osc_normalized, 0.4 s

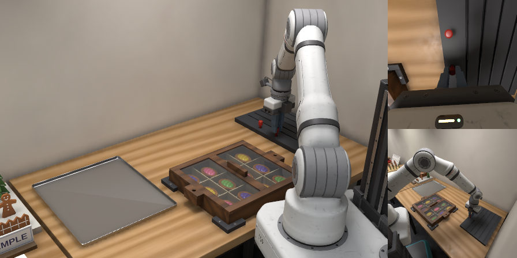R -120 -598 47, 1 0 -100, -93 -38 -1, 14. Base. Camera 611 861 869, -25 -85 -46, -96 28 1

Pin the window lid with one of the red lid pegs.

[0.003, 0.005, 0.228, 0.000, 0.000, 0.000, 1.00, 0.000, 0.000, 0.000]
